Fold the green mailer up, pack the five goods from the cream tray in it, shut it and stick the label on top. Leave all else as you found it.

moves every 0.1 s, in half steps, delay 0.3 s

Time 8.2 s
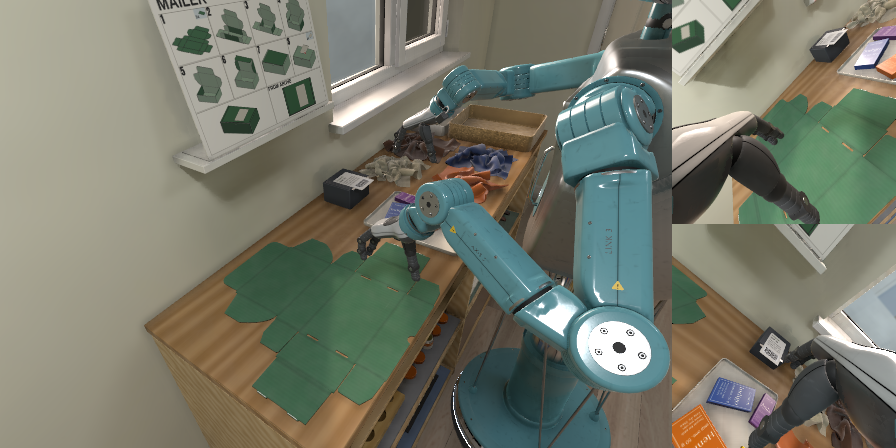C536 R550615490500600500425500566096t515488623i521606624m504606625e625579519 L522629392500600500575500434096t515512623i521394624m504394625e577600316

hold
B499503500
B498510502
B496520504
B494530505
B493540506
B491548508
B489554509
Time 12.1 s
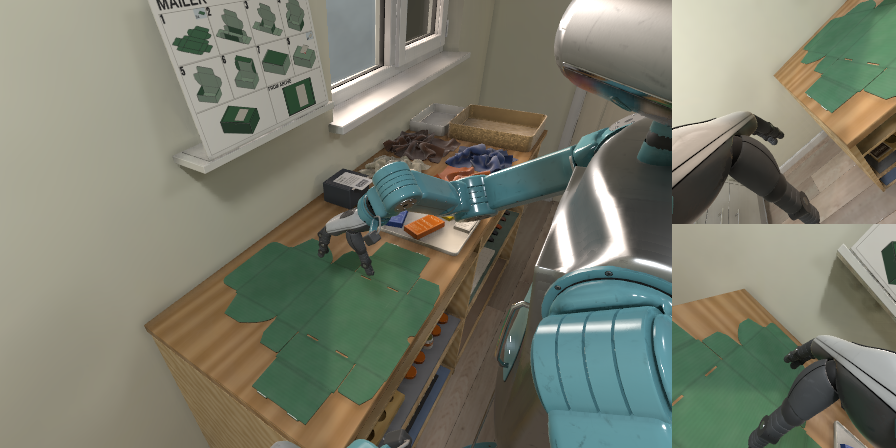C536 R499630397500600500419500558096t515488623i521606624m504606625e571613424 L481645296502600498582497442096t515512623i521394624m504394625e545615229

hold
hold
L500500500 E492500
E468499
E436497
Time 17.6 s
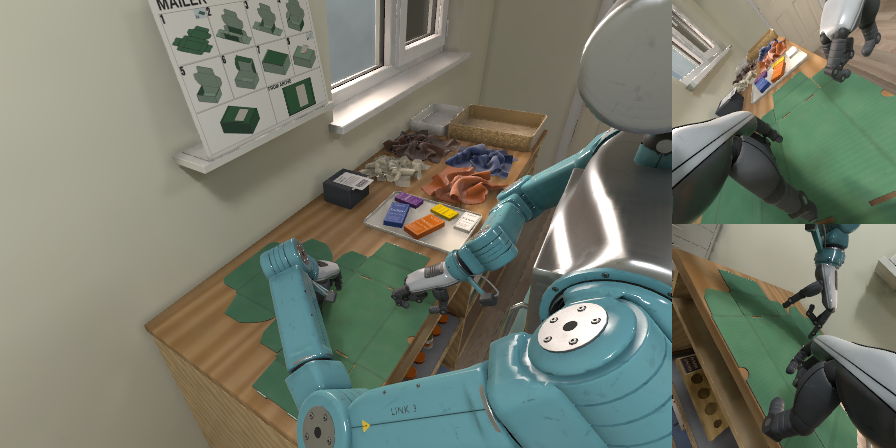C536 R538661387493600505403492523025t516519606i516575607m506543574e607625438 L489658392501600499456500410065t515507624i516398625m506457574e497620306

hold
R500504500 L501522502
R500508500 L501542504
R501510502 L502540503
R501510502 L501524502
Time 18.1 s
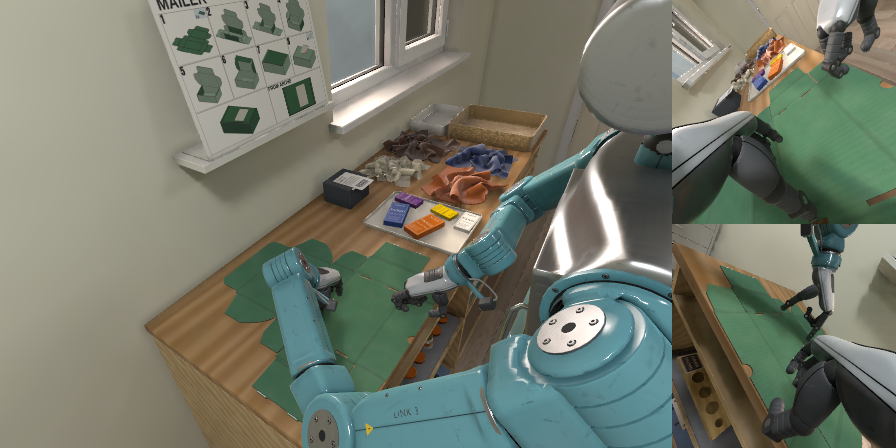C536 R538663387493600505403492524025t516519606i516575608m506543574e608625438 L489661392500600500457500410065t515507624i516398625m506457574e498622306

R501512502 L502516499
R501510502 L500516500
R501506502
hold
Li499500500
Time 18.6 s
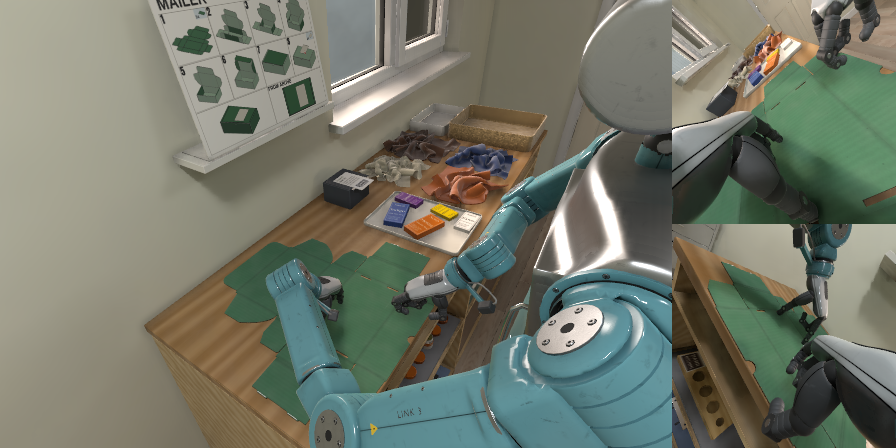C536 R538665388493600505403492524025t516519606i516575608m506543574e610626438 L489667393500600501457500410066t515508624i516399625m506457574e500624306

hold
Lt499498501
Lt499497501
hold
R497500502
hold
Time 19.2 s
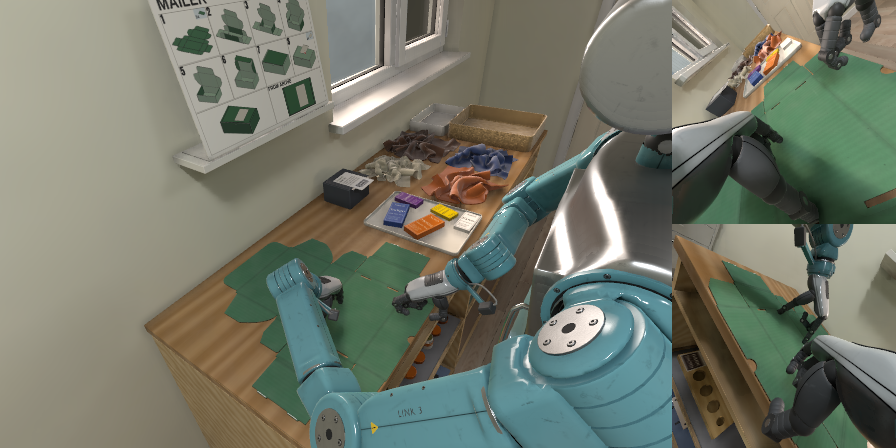C536 R538666388493600505403492524025t516519606i516575608m506543574e610626438 L489668393500600500457500410066t515509624i515399625m506457574e500624307

hold
Lt500497501
hold
Lt499496501
R498508501 L498518497t500497501
R498520501 L498524497t500494501i500504501m500500499
R497530502 L499528496t500490502i500508502m500500497
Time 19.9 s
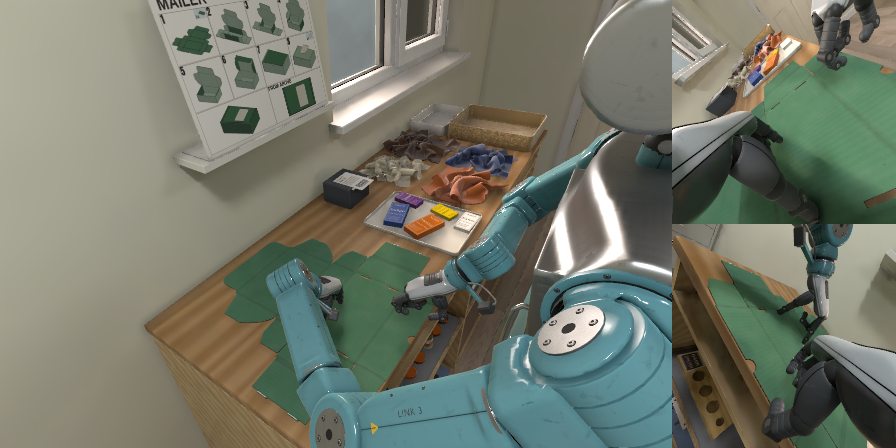C536 R538666388493600505403492524025t516519606i516575608m506543574e610626438 L489668393500600500457500410066t515508624i515399625m506457574e500624307

R495534503 L499528496i500508502
R493528505 Lm500500497
R492514506 Lm500500497
R489506508i500501501 L500528493i500507502m500500497
R484506512 L501528492
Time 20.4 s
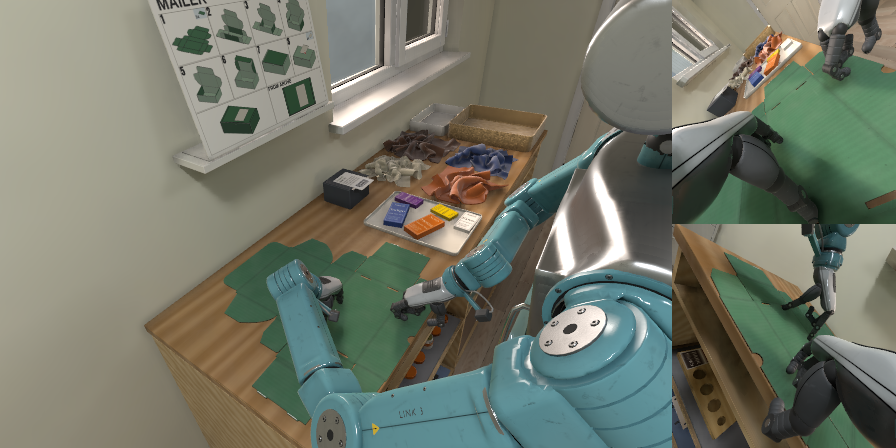C536 R538672388493600506403492524025t516519606i516575607m506543574e611627437 L489668394500600501457501410065t515508623i515401626m506457572e500624307

R484504512499500498500i499503502 L505528489m501500497
R488498511498500497500i499504503 L506528488
R488492511495500493500i499505503 L506528488m500500497
R488484511493500490500 Lt503491503i502506502m500500497
R485474510492500489500t497504498i499504502
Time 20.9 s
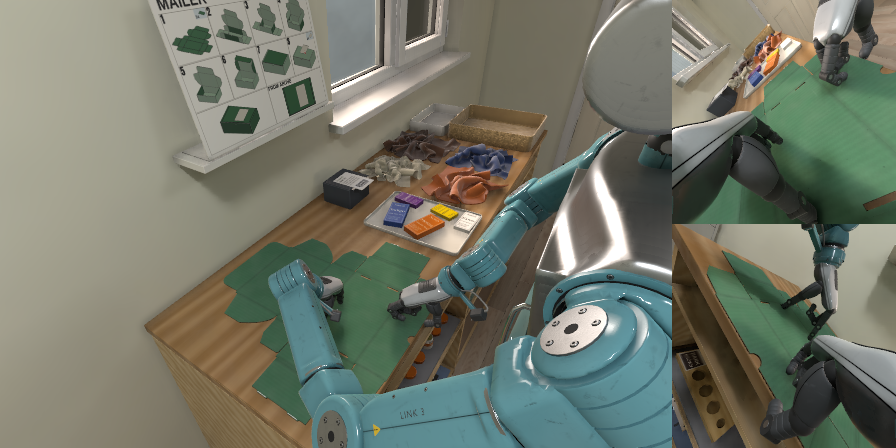C536 R536672389493600504403492523026t517517607i517573606m506543574e611626437 L490668393499600501457501410065t513509624i513401626m506457568e501624306

R484468512491500487500i500501500 Lt503492502i502505502m500499498
R480464514490500485500i500499499 Lt503491502i502507502
R479466512488500484500i500498499 Lm500499499
R481470511488500484500t501500500 L501528494i502508502m500499499
R480472514488500484500t501499500 L498528494
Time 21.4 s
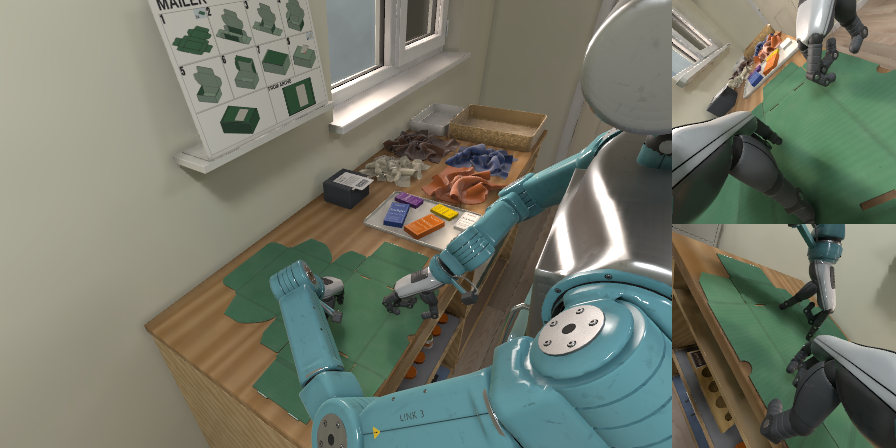C536 R534667391502600498403503523027t516518607i516577609m506543574e608624440 L490668393499600501457501410064t511507624i513401625m507456564e501624305

R477478516488500484500 L495528496i502506502
R474482519488500484500 L493528497t503492502i502505501
R471486521488500484500e470476509 Lt502493502i501504501m500500501
R469488522490500485500 L497528495m500501502
R469494522490500485500 Lt500493502i500501501
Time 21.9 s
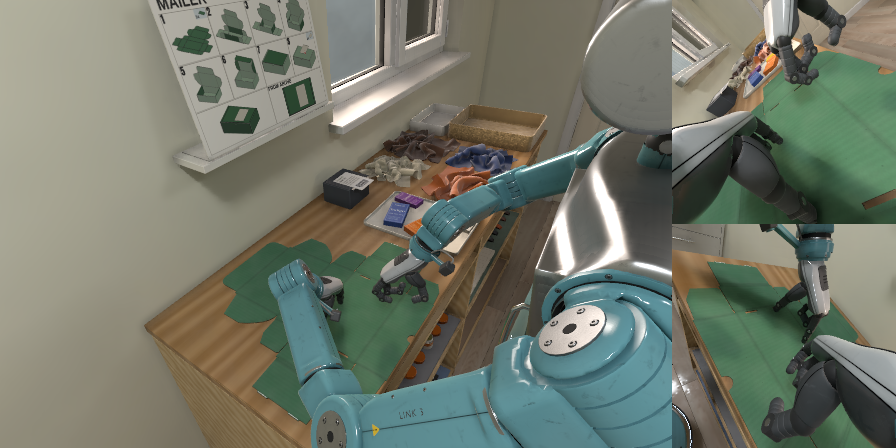C536 R530660394517598487404519522026t516519606i516576608m506543574e601619442 L489668393499600501457501410066t514509624i514401626m506455563e500624306

R469498522488500484500 Lt500492502i500502501m500501502
R467502523492500489500 Lt500490502i500504501m500500501
R468508528498500497500 Lt500490502i500506501m500500499
R467514529503500505500 Lt500489502i500506501m500499498
R465518527509500513500
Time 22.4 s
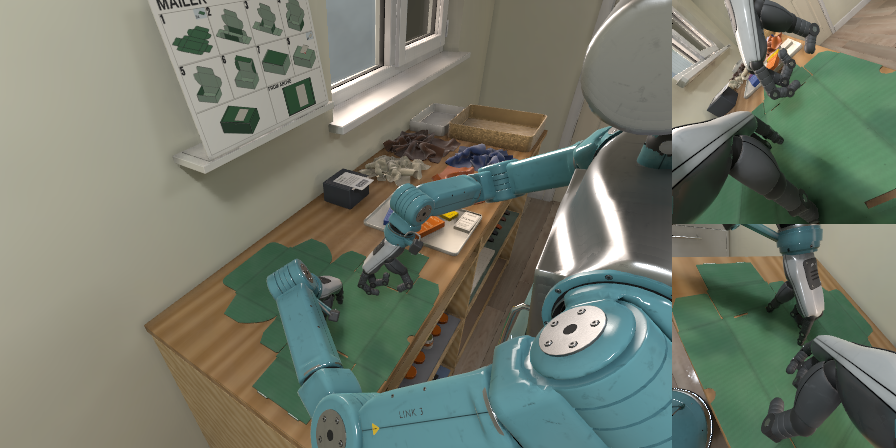C536 R523657399530593478408535519026t516519606i516576608m506543574e593614443 L489668394500600501457501410065t515509624i515402626m506456565e500624307

R466522524514500520500 Lt500491502i500505501
R469528522516500523500 Lt500493502i500503501m500500501
R476526517513500518500 Lt500494502i500502501m500501502
R487514509507500510500 Lt500495501i500501500m500501504
R502494499503500505500 Lt500494501i500502500m500501504
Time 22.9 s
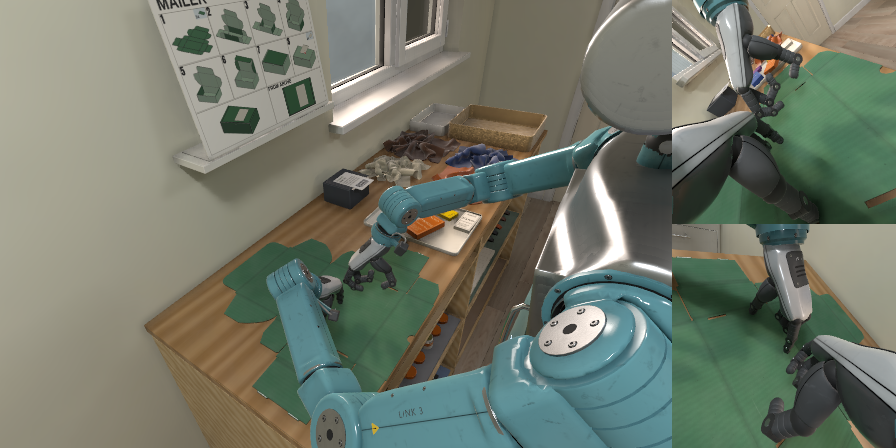C536 R514661405522596484405525521026t516519606i516576608m506543574e591614442 L489668394500600501457501410066t516509624i516401626m506455563e500624307

R518470487503500505500 Lt500490502i500506501m500500502
R529454479506500508500 Lm500500498
R536444474509500513500 Lt500490503i500503501
R542454483510496515500 Lt500491502i500502500
R545472497510486515500 Lt500492502i500501500
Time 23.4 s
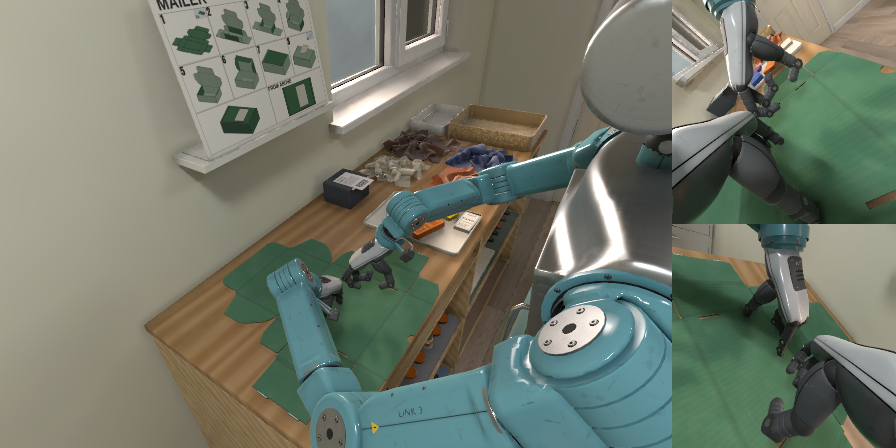C536 R514659405513599490404515522026t516519606i516576608m506543574e593615442 L489668394500600501457501410065t516510624i516403626m506456568e500624307

R547486511512478513500e558482532 Lt500492502i500503501m500500501
R548492515513474515500 Lt500491502
R548492515513474515500 Lm500499500
R549492514510474515500
R547494513507474510500
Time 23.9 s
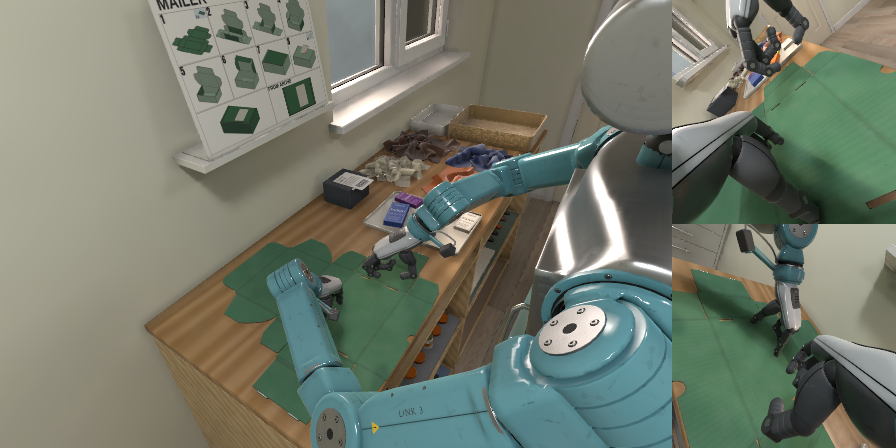C536 R525650404499600501401499512026t516519606i516576608m506543574e603613448 L489668394500600501457501410065t516509624i516403626m506456566e500624307

R545498515500472497500
R542502514495470489500
R540502515493470487500 Lt500493502i500503501
R531502512495478489500 Lm500501501
R513500508
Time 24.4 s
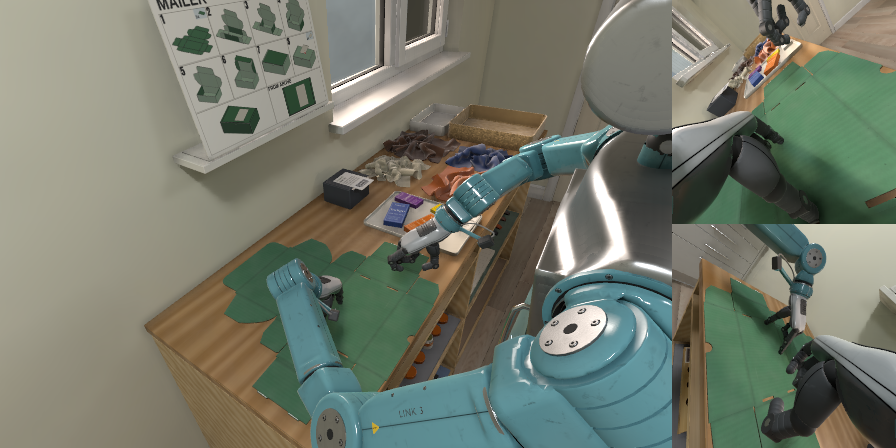C536 R539649408492600505401493485026t516519606i516576608m506543574e623603456 L489668394500600501457501410066t516509624i516402626m506455565e500624307

Lt500491502i500505501
R497502502499500498500 Lt500489502i500506501m500500499
Li500507501m500499498
hold
Li500505501m500499498
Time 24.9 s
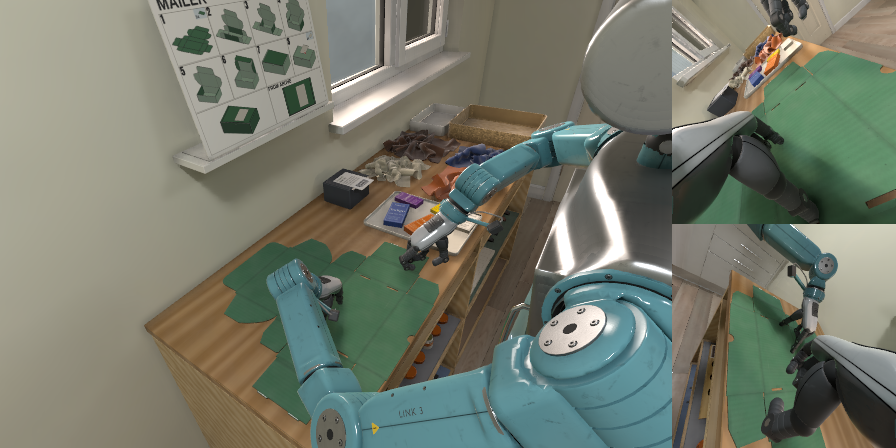C536 R544649409497600502403497475026t516519606i516576608m506543574e627599457 L489668394500600501457501410065t516509624i516403626m506456566e500624307

Lt500490502i500503500
R497502502 Lt500491502i500502500
Lt500492502i500501500m500501501
Lm500501502
Lt500493502i499500500m500501503
hold
Lm500500502
R498504497500502500500 Lt500491502i500503501
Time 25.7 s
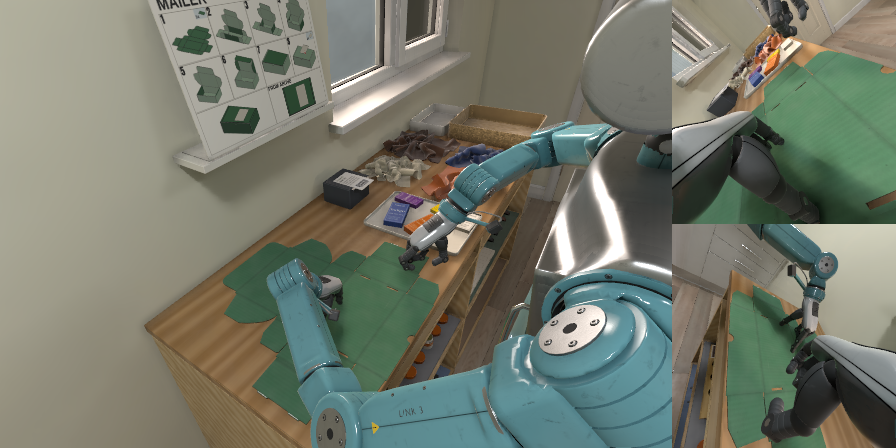C536 R544649409497600502403498475026t516519606i516576608m506543574e627599457 L489668394500600501457501410065t516510624i515404626m506456564e500624307

R491504470501520502500 Lt500490502i500505501m500500499
R481504440501540504500 Lm500499497
R474500423500550507500 Lm500500497
R475502424500552507500e410588436 Lt500491502i500505501m500499498
R481520435499544506500 Lt500493502i500503501
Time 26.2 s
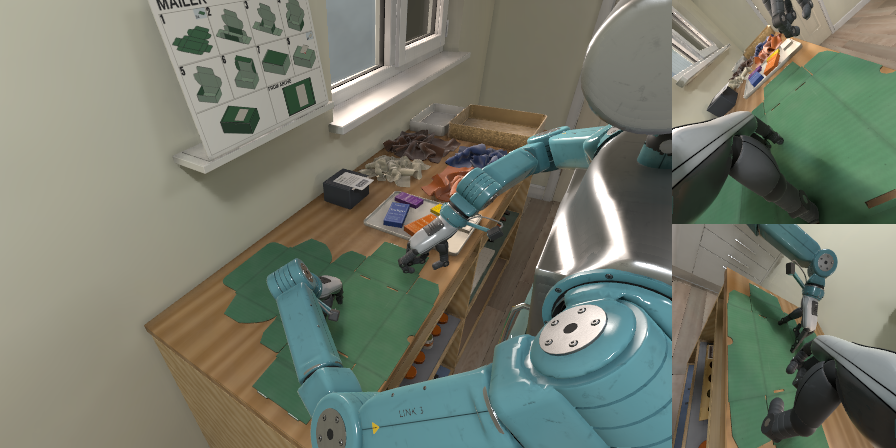C536 R543649405496600503401497484026t516519606i516576608m506543574e625601456 L489668394500600501457501410065t515509624i515402626m506456566e500624307

R485544452501532504500 Lt500494501i500502500m500500502
R491578474501518502500 Lt500496501i500501500m500501503
R496596491e521528478 Lt500494501i500502500m500501504
R500570500 Lt500495501
R500528503 Lt500496501i500501500m500500502
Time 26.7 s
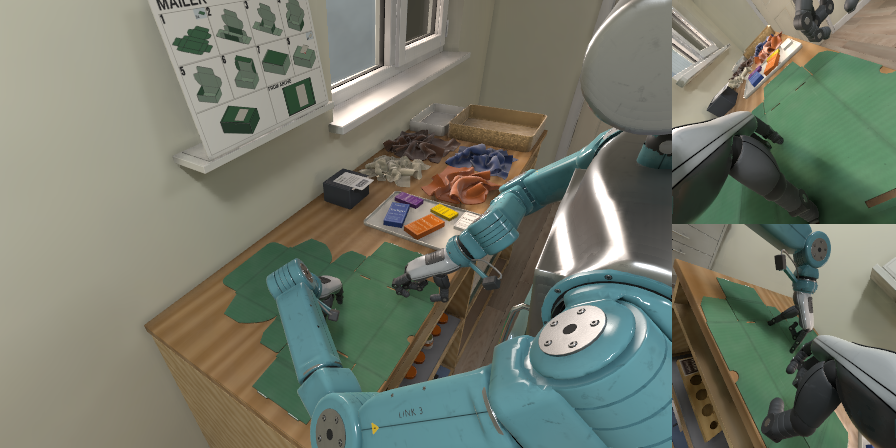C536 R538655389492600505403492521026t516519606i516576608m506543574e608622441 L489668394500600501457501410066t516509624i515401626m506455565e500624307

Lm500500502
Lt500496501i500499500m500500502
Lt500497501m500500502
R498508501 Lm500500502
R497520502 Lm500500502
R497528502 Lm500500502
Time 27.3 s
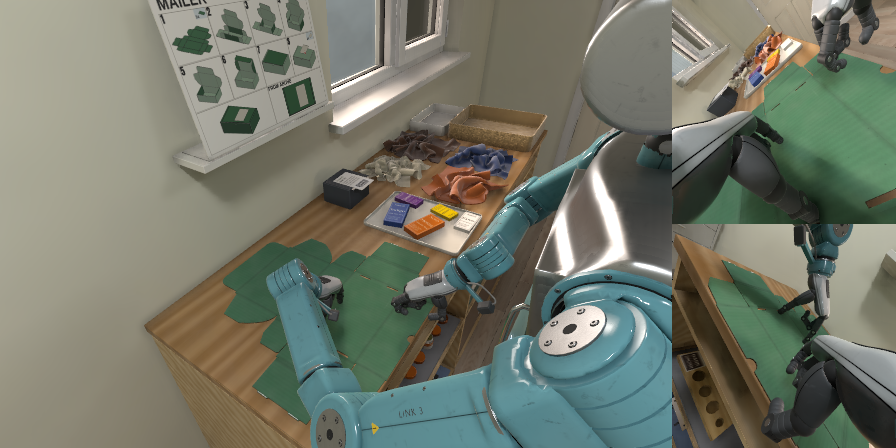C536 R538667389492600505403492522026t516519606i516576608m506543574e611626438 L489668394500600501457501410066t516509624i515401626m506456569e500624307

R497530502
R495524503 Li500499500
R491514504 Lm500500501
R487508509 L500530493
R480506514 L503528490t500496501i500501500
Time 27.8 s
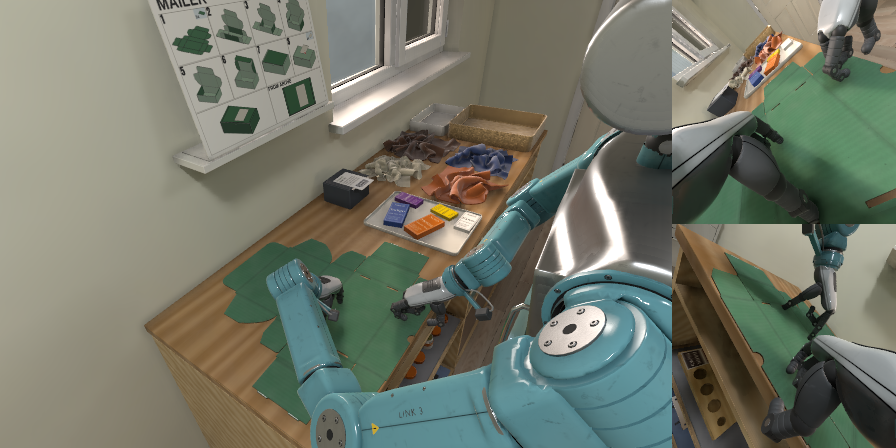C536 R537672389492600505403491522025t516519606i516575607m506543574e613627437 L489668394500600501457501410066t516509624i515401626m506456572e500624307

R479504515499500496500 L505528489t500492502i500505501m500500498
R483500514499500496500t500501500i499505503 L506528488t501491502i501506502m500500497
R485494513497502495500t498503499 L507528490t502493502i502505502m500500497
R485486513494502492500t498505498i499505503 Lt503495501i502503501m500500497
R482476513493500487500t496506497i499505502 Lt503493502i502505502m500500497
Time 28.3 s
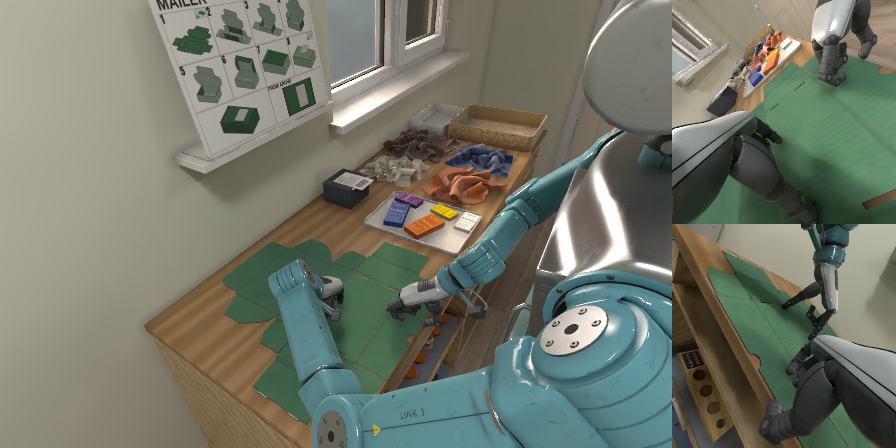C536 R535672390494600504403493522028t518515607i517572606m506543574e612626438 L490668393499600501457501410065t513508624i513400625m506456572e500624306

R479468515492500486500t495507496 Lt503490502i502507502m500500497
R485470510488500484500t498502499i500499499e470476517 Lt504491502m500500497
R485470510488500484500t500499501i500497499 L503528490m500500497
R484472512488500484500t501498501 L500528493i502505501m500500497
R480476514488500484500 L498528494t504492502m500499498
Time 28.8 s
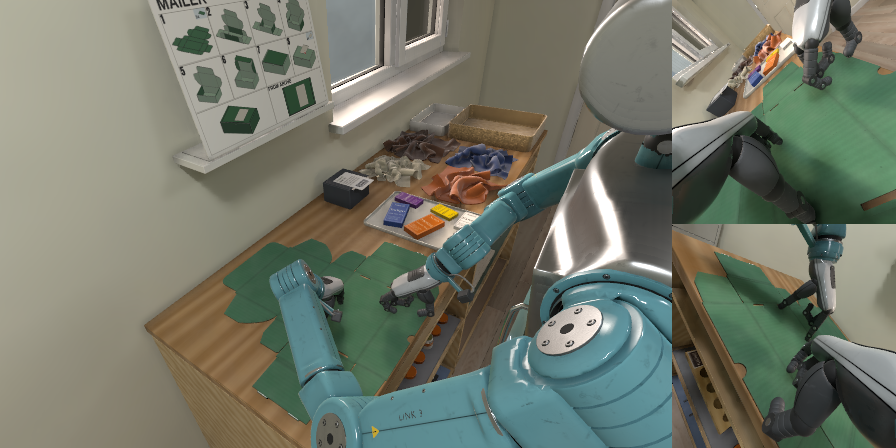C536 R533667392503600498403503523026t516520606i516578609m506543574e608624440 L490668393499600501457501410065t512508624i513402626m506456567e501624306

R479478515488500484500 L497528495t503493502i502503501
R476482517488500484500 L495528496m500500501
R471486518488500484500 L495528496t502493502m500501502
R470490519490500485500 Li500501500
R471496521490500485500 Li500502500m500500502
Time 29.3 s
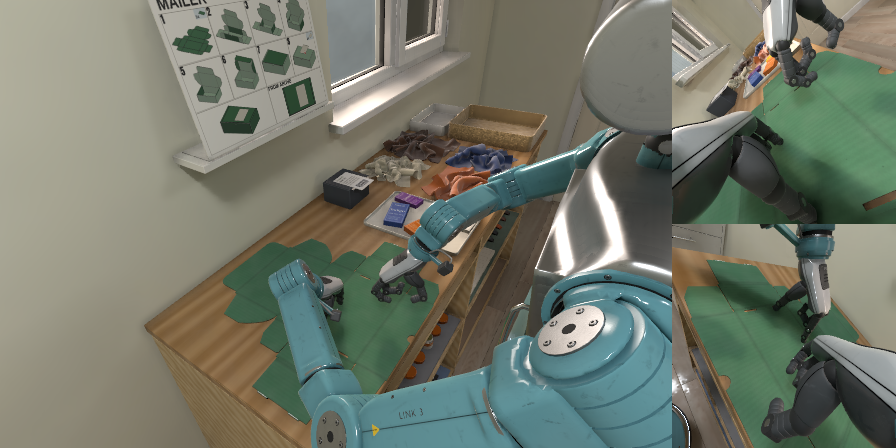C536 R529660395517598488404520522026t516519606i516575608m506543574e601618443 L490668393499600501457501410065t513509624i515403626m506455564e501624306

R469500522490500485500 Lt501492502
R467502523492500489500 Lt501491502i500503500m500499500
R467504526 Lm500500499
R468510528503500505500
R465514527510500515500 L497528492t500491502
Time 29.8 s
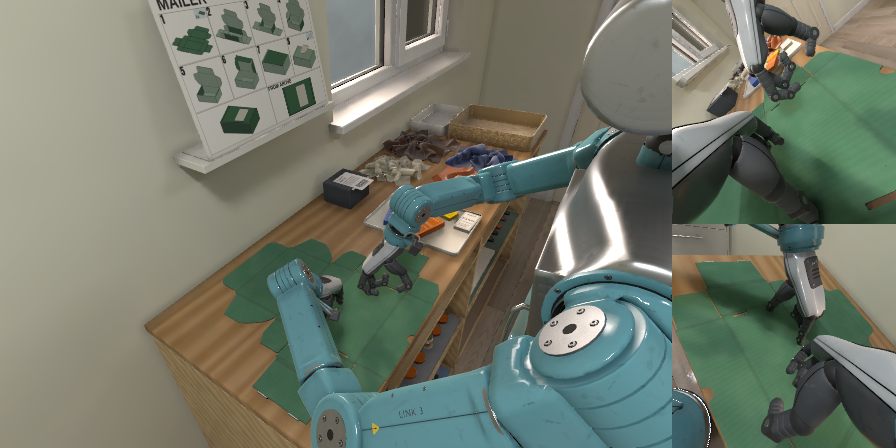C536 R522658399530593478408534519026t516519606i516575608m506543574e593615443 L489668394500600501457501410065t515510624i515404626m506456567e500624307

R466520524514500520500 Li500502500
R467528523515500521500 Li500501500
R476526517513500518500 Lt500492502
R487514509507500510500 Lm500500501
R503494498503500505500
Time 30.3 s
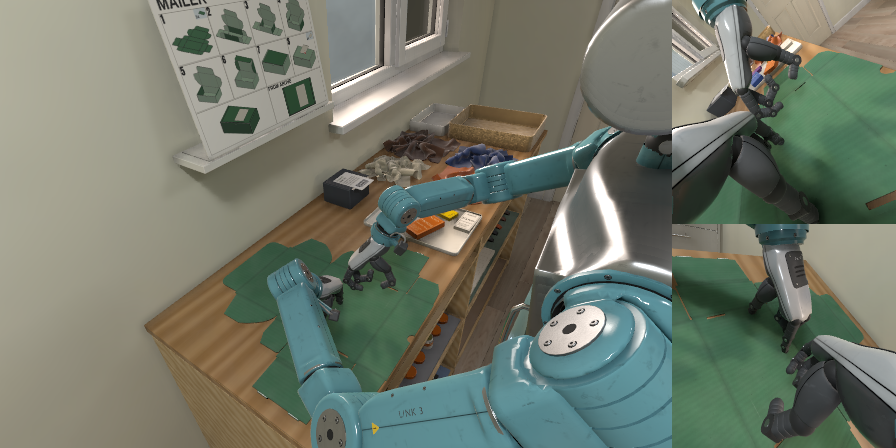C536 R514661406522596484405525521026t516519606i516575608m506543574e591614442 L489668394500600501456501410065t515510624i516404626m506456565e500624307

R518472487505500507500e512492513 Li499500500
R529454479506500508500 Lm500500501
R536444474508500511500
R540454481510494515500
R545472497510484515500
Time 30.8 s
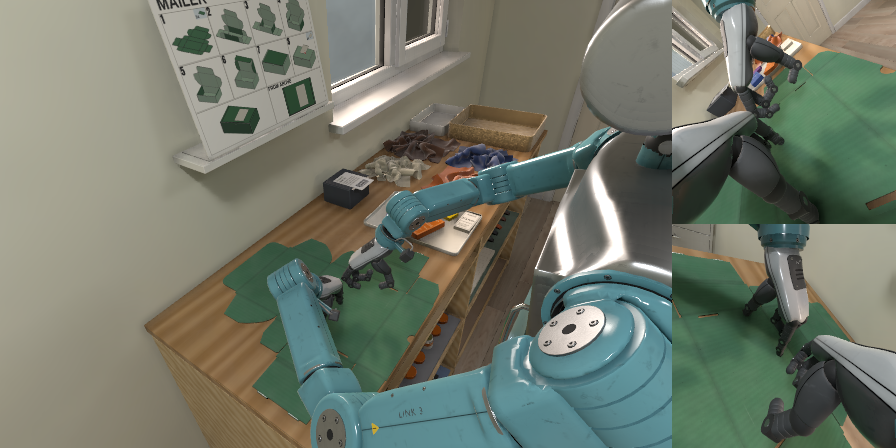C536 R515658405512599492403514522026t516519606i516575608m506543574e594614443 L489668394500600501457501410065t515509624i515403626m506456566e500624307

R547486511510478515500
R548492515512476516500
R548492515512474516500
R548492515512474513500
R548494515509474509500
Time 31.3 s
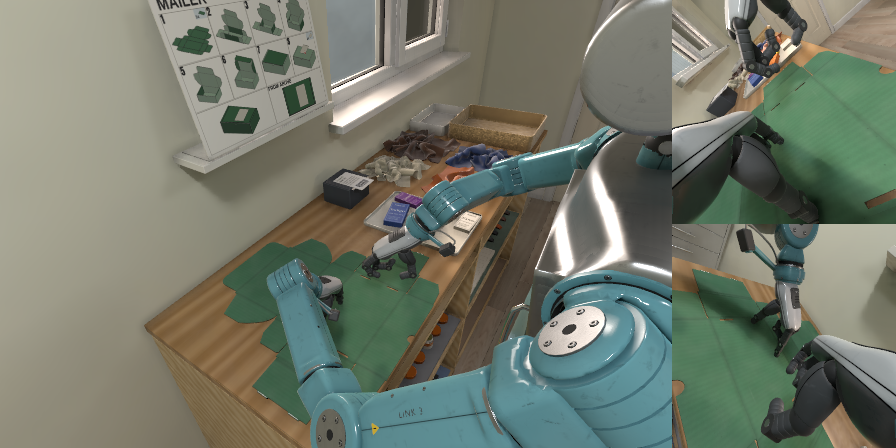C536 R525651405499600501401499511026t516519606i516575608m506543574e603613448 L489668394500600501456501410065t515509624i515402626m506456567e500624307

R545500515500472497500
R542502517495472489500
R539502516493472487500
R531502512495478489500
R513502508495488493500
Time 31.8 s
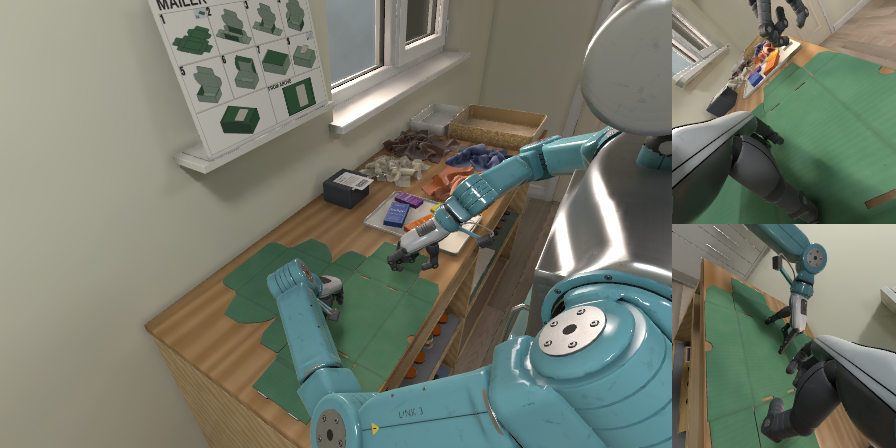C536 R538649408492599506401492486026t516519606i516575608m506543574e621606454 L489668394500600501456501410065t515509624i515402626m506456567e500624307

hold
hold
hold
R490502468501520502500
R482502437501542504500e440564471
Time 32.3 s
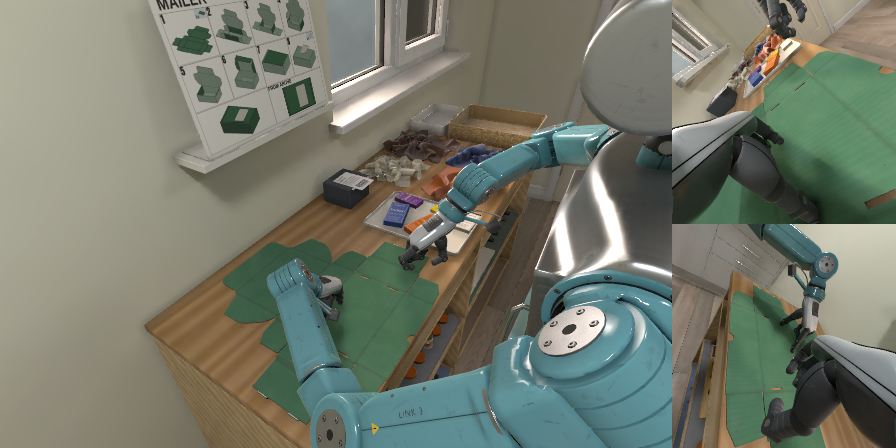C536 R543649410497600502403498474026t516519606i516575608m506543574e628599457 L489668394500600501456501410065t515509624i515402626m506456567e500624307

R476502419502554506500e416586452
R477504423502552506500e412590435
R481520435499544506500e432584428
R484544450501534504500e459568436
R490576473501520502500e496546456
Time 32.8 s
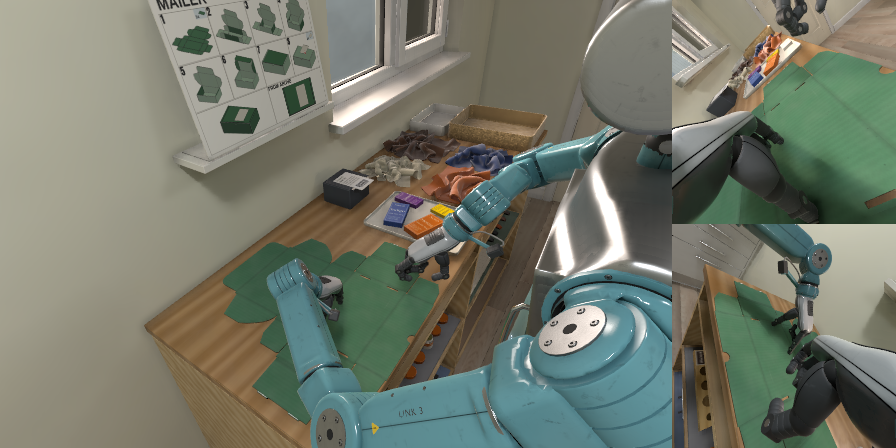C536 R540649397495600504400495502026t516519606i516575608m506543574e617610452 L489668394500600501456501410065t515509624i515402626m506456567e500624307

R496594491e523528476
R500570500
R501530502
hold
hold
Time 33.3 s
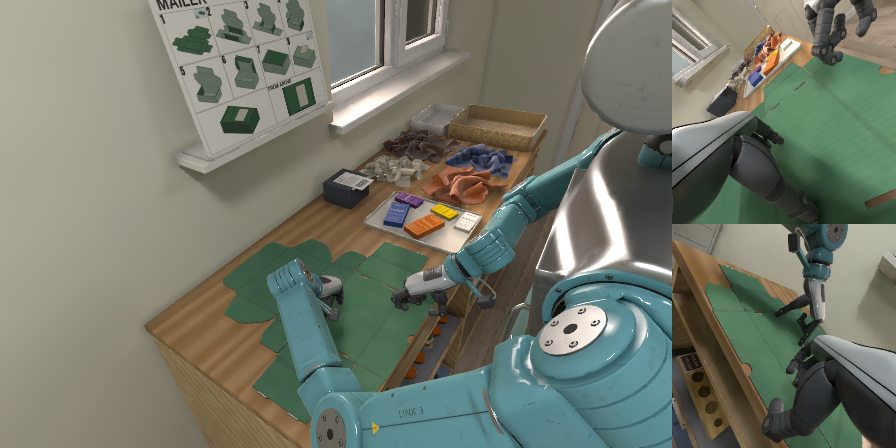C536 R538665389493600505403492523026t516519606i516575608m506543574e610625438 L489668394500600501456501410065t515509624i515402626m506456567e500624307

hold
R497514502
R495526503
R495532503
R495528503
R492518503
